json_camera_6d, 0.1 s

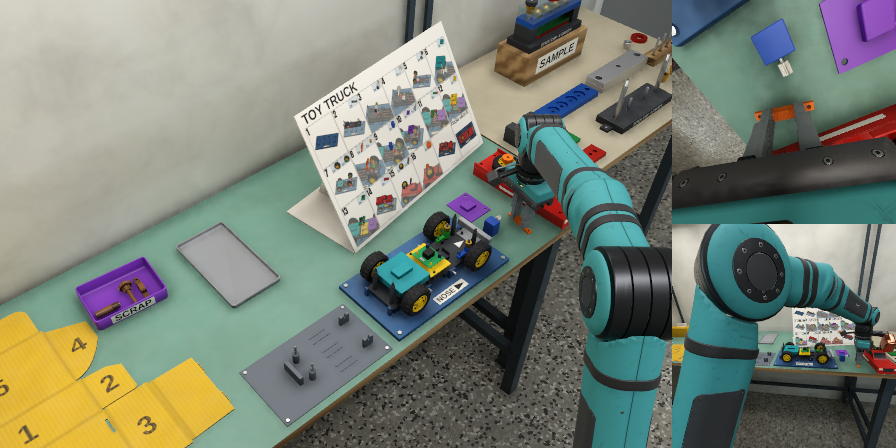R 406 -13 1561, 1 72 69, -46 -61 64, 25. Camera 1098, -1 -72 -70
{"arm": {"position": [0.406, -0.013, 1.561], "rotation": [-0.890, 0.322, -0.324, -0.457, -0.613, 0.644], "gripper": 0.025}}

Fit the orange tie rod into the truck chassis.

{"arm": {"position": [0.403, -0.027, 1.548], "rotation": [-0.889, 0.324, -0.322, -0.457, -0.618, 0.640], "gripper": 0.019}}
